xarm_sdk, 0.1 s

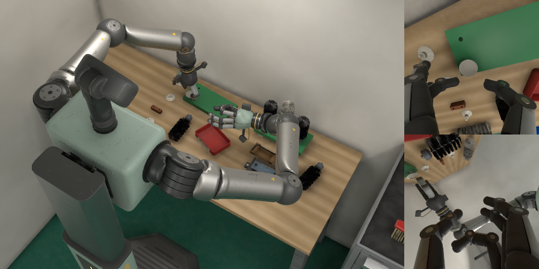R 498 -76 216, -22 97 -9, -90 -17 39, 34, tips 0 -27 145, 23 31 146, 0 25 147, -23 -22 97. L 628 140 63, 2 1 -100, -40 -91 -2, 42, tips 0 30 129, 23 -82 143, 0 -29 131, -23 -82 143. Base. Camera -481 -709 1696, 48 34 -81, 55 -83 -3
right.set_servo_cartesian([498.4, -75.9, 215.9, 102.5, 66.5, -155.6])
right.set_gripper_position(227)
right.move_thumb(0.0, -26.7, 145.1)
right.move_index(23.0, 30.6, 146.4)
right.move_middle(0.0, 24.6, 146.8)
right.move_ring(-23.0, -21.7, 97.4)
left.set_servo_cartesian([627.9, 139.6, 62.6, -178.9, -0.6, -23.9])
left.set_gripper_position(280)
left.move_thumb(0.0, 30.1, 129.0)
left.move_index(23.0, -81.8, 143.4)
left.move_middle(0.0, -29.1, 131.3)
left.move_ring(-23.0, -81.8, 143.4)
base.move(0.0, 0.0, 0.0)

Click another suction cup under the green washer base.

right.set_servo_cartesian([497.8, -75.7, 216.1, 102.6, 66.5, -155.4])
right.set_gripper_position(225)
right.move_thumb(0.0, -26.6, 145.2)
right.move_index(23.0, 30.7, 146.4)
right.move_middle(0.0, 24.5, 147.0)
right.move_ring(-23.0, -21.6, 97.9)
left.set_servo_cartesian([593.7, 137.8, 90.0, -179.0, -0.5, -23.9])
left.set_gripper_position(380)
left.move_thumb(0.0, 37.9, 134.1)
left.move_index(23.0, -96.5, 134.3)
left.move_middle(0.0, -36.4, 136.4)
left.move_ring(-23.0, -96.5, 134.3)
